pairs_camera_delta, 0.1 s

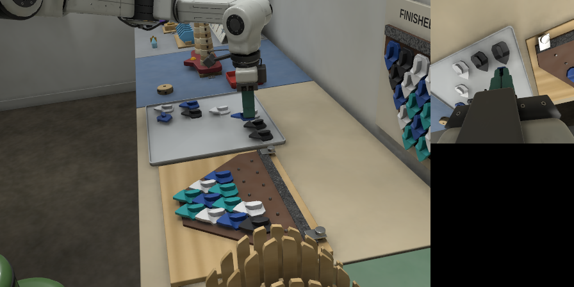R 84 -81 1075, 10 87 49, -5 50 -87, 6. Base. Camera 1334, -10 -87 -48

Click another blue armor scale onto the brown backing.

position x=-5 y=+32 z=-58 rotation rx=-0.7 ry=-2.8 rz=-1.5 grip=-6 | base forward=+0 left=+0 turn_left=+0.0
